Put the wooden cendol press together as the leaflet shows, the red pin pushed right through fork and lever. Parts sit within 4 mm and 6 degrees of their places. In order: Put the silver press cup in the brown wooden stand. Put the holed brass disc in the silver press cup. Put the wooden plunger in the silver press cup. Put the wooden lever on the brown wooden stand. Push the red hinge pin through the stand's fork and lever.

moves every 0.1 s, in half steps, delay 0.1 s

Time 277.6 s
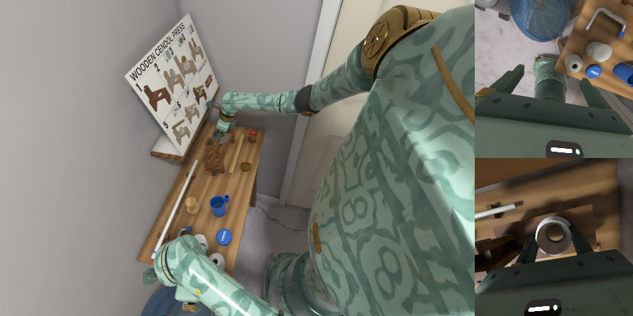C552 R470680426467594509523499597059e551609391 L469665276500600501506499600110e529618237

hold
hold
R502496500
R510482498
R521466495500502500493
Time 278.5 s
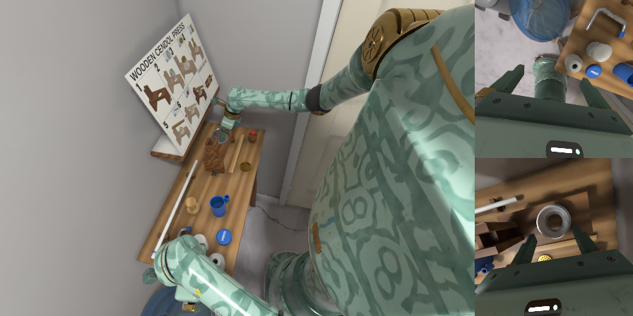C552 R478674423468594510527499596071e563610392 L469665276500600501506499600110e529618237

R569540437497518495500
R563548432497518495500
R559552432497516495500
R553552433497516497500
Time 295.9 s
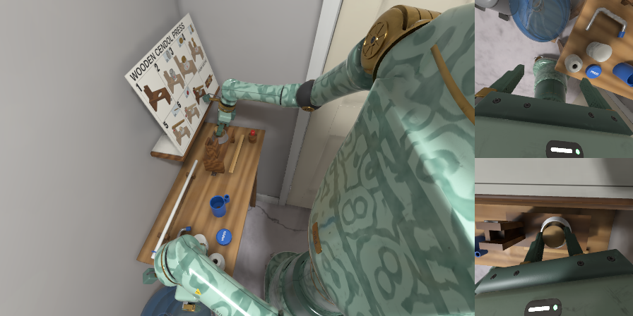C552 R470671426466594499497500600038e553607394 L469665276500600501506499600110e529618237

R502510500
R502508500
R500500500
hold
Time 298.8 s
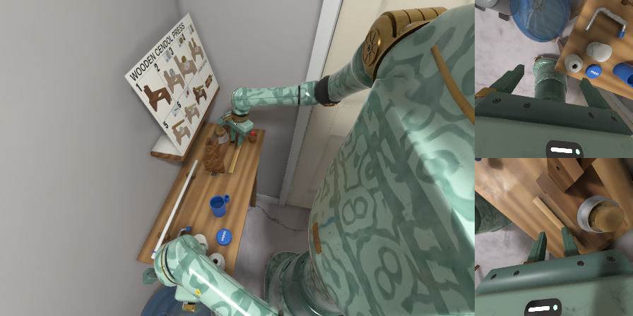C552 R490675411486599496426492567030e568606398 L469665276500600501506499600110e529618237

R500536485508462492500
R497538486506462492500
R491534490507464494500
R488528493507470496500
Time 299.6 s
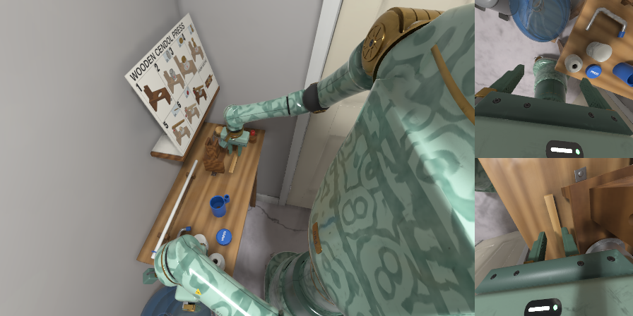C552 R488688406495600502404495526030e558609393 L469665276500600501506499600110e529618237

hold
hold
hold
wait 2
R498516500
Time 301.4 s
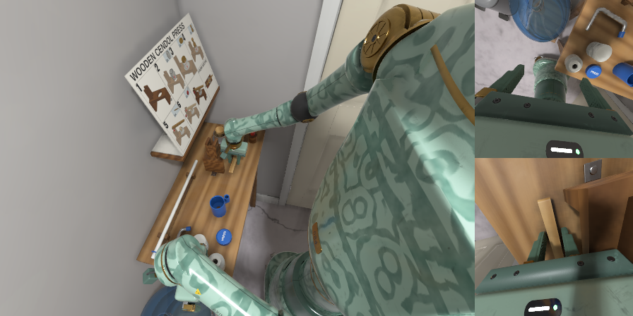C552 R486704407495600502403494524030e548611386 L469665276500600501506499600110e529618237

R500500500
hold
hold
hold
R502486500
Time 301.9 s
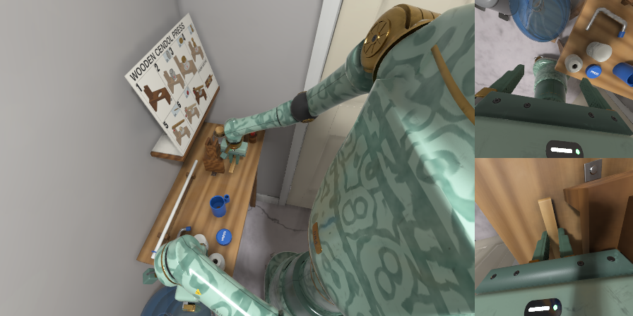C552 R486704407495600502403494524018e548611386 L469665276500600501506499600110e529618237

R502470501502500501500
R507458502503502503500
R511450503503504503500
R515434511505510505500
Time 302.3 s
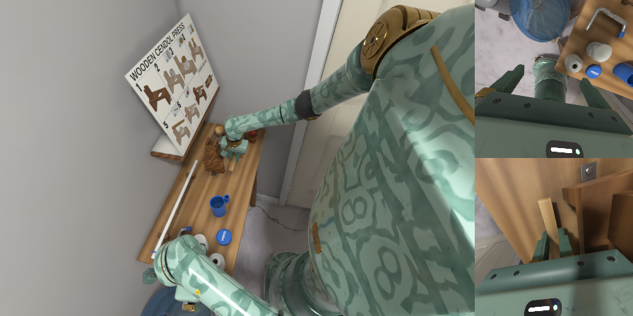C552 R487699407494600504403493525018e553611389 L469665276500600501506499600110e529618237

R517420516506518507500e557484531
R517420518506528507500
R517430518504534507500
R513444517502538508500
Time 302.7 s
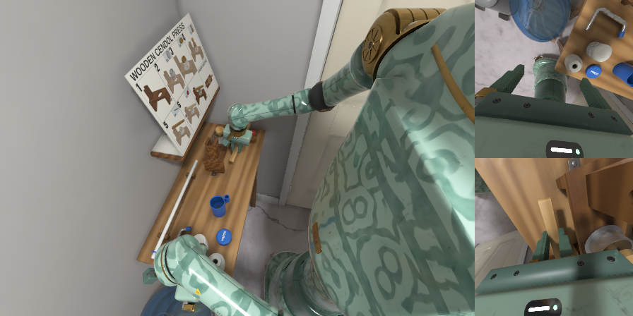C552 R490684410490599509407487536018e564608395 L469665276500600501506499600110e529618237

R508452516500538508500
R506460515499538511500
R504464516499538511500
R501466514500538508500
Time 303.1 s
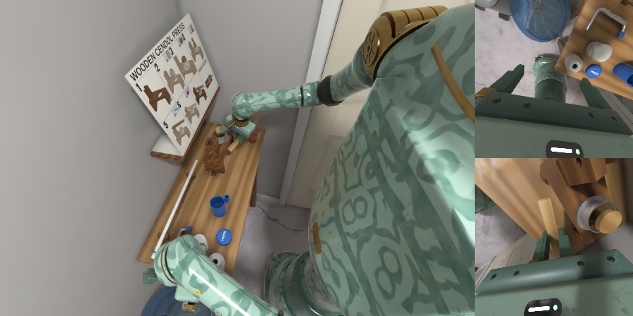C552 R492674413486598512421482559018e571605398 L469665276500600501506499600110e529618237

R500466515500538508500e509504496
R499468513500538508500e508506492
R499470513498536509500e506506492
R497470513499536511500
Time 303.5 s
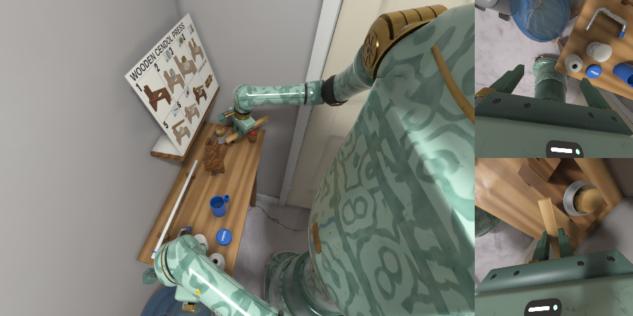C552 R492667416483597516442477578018e573606397 L469665276500600501506499600110e529618237

R495472512499536511500
R493472512500538508500
R491472513498538509500
R493472512499536511500
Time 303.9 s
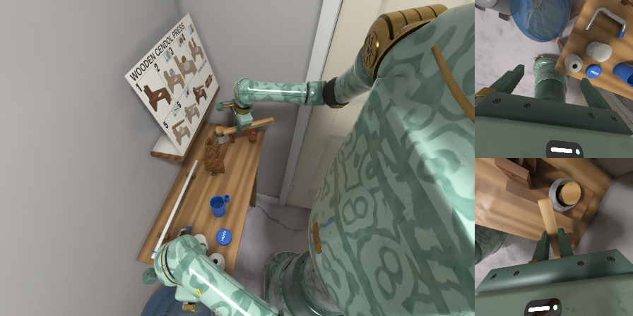C552 R491661419481596519466475591018e573607396 L469665276500600501506499600110e529618237

R493472512499536511500
R493472512500538510500
R491472513501538510500
R490474511499536511500
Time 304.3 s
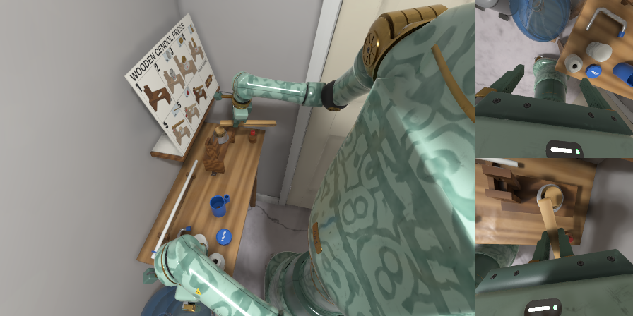C552 R489655421479595524494475597018e572608394 L469665276500600501506499600110e529618237

R493474512499536511500
R493474512498536509500
R493474512498536509500
R491476513501538510500
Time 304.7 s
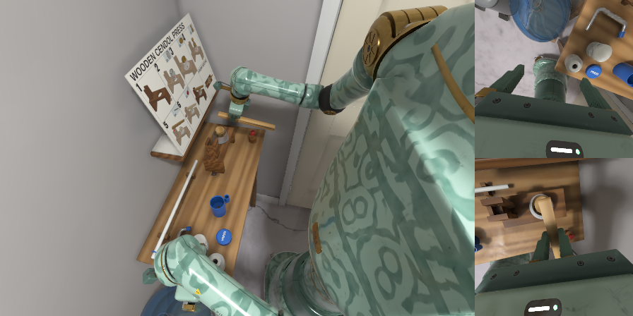C552 R488650424479594528521477595018e569610392 L469665276500600501506499600110e529618237

R491476513501538510500
R491476513499538511500
R489476515499536511500e470512481
R489478513500536510500
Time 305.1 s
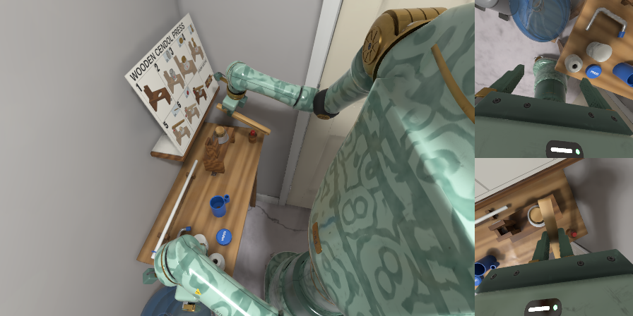C552 R486645427480592533548480585018e565612389 L469665276500600501506499600110e529618237

R489478513501536510500
R489478513499538511500
R489478513499538511500
R489480513501536510500
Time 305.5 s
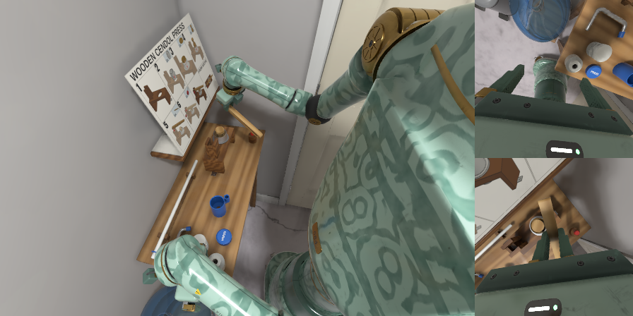C552 R483641429482591537570486570018e558614385 L469665276500600501506499600110e529618237

R487480516500536510500
R487480514500536510500
R487480514501536510500
R487482514499538513500
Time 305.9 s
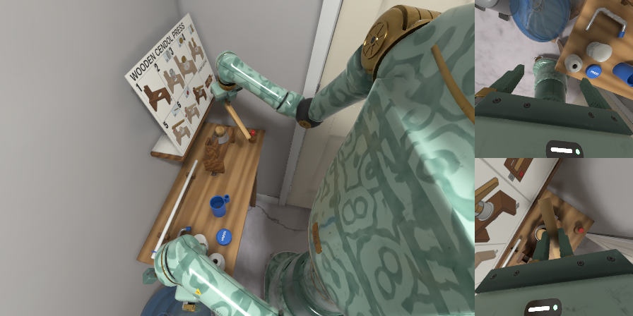C552 R481637433485590541587492549018e550614382 L469665276500600501506499600110e529618237

R489482515499538513500
R489484515500536510500
R489486513501536510500e468490496
R487488514501538510500
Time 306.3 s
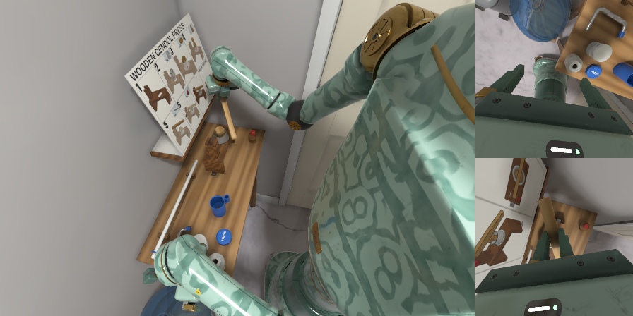C552 R478633436489589544597500524018e543613379 L469665276500600501506499600110e529618237

R489492513499536511500
R489500513499536513500
R489510513501534512500
R492522510500526508500
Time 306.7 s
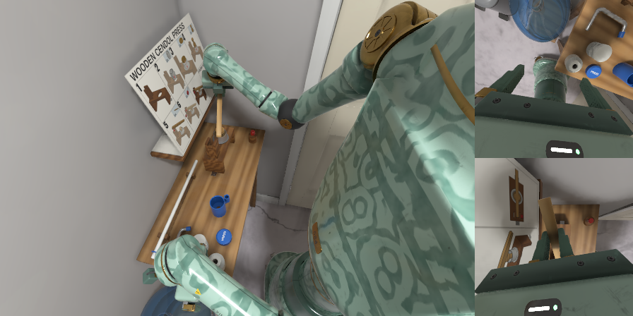C552 R476632438494589545600508497018e536611378 L469665276500600501506499600110e529618237

R495528505499518504500
R499522502
R500508500500502502500
hold
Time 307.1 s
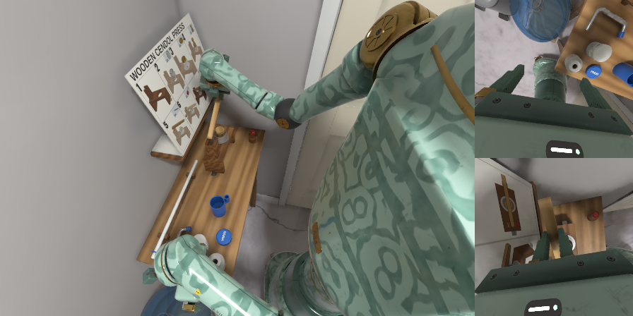C552 R474637440497589546598512483018e534610377 L469665276500600501506499600110e529618237

hold
hold
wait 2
R502502500
R502506500
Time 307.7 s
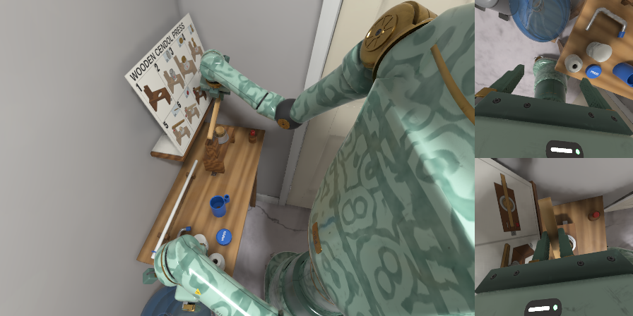C552 R474637440497589546598513483018e535611377 L469665276500600501506499600110e529618237

R502508500502502500500
R502508500
R502510500
R502510501500500498500
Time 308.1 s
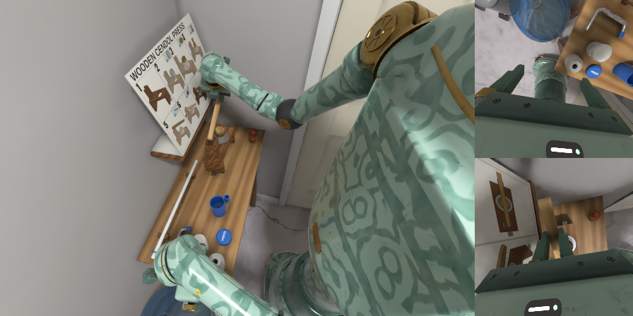C552 R475639440497588547598512482018e536611377 L469665276500600501506499600110e529618237

R504510501501500498500
R504508499501502496500
R506508499500502494500
R504508499499504494500
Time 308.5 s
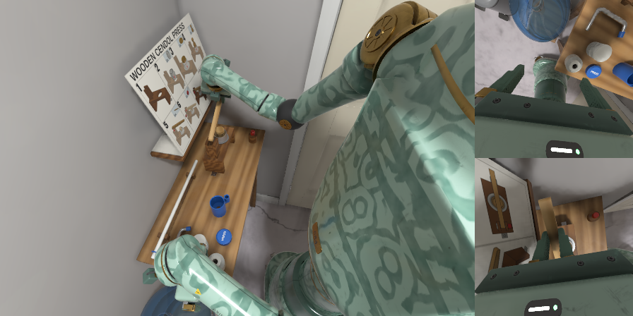C552 R475641440499588547598511482018e536611377 L469665276500600501506499600110e529618237

R502510500499504494500
R500510498499504494500
R500508498499502494500
R498508499499502496500
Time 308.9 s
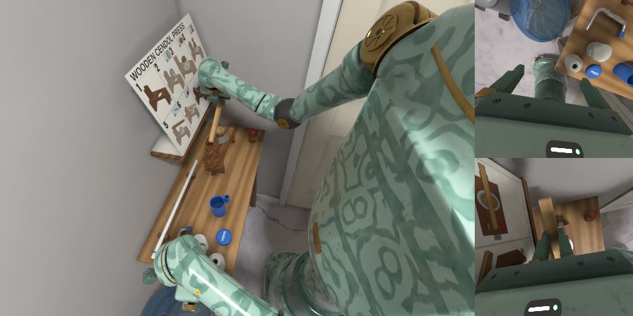C552 R475643440504589546598506479018e534610377 L469665276500600501506499600110e529618237

R498508500
R500510500501500498500
R500510500e506500507
R500510500502500500500
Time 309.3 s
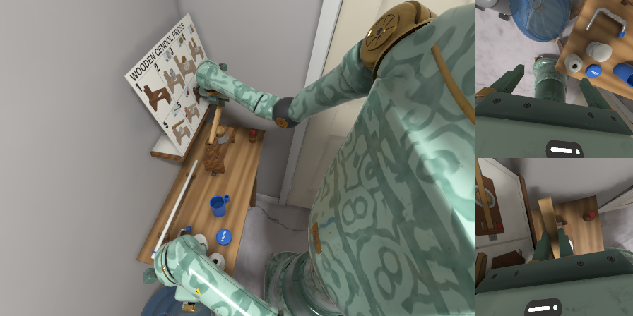C552 R475645440507589546598504478018e533609378 L469665276500600501506499600110e529618237

R501508498502500500500
R500508494502500500500
R498504492
R498502490
